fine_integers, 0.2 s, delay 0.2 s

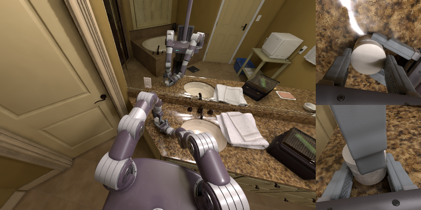R 548 129 888, 60 72 -35, 77 -64 0, 55. L 554 134 931, 0 0 -100, -45 -89 0, 57. Camera 20 16 1762, 64 14 -76, 21 -98 0
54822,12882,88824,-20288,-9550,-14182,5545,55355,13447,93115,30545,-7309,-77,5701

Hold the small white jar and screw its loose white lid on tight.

54761,12867,88608,-20353,-9605,-14142,4548,55467,13421,92772,31017,-4814,-124,4714
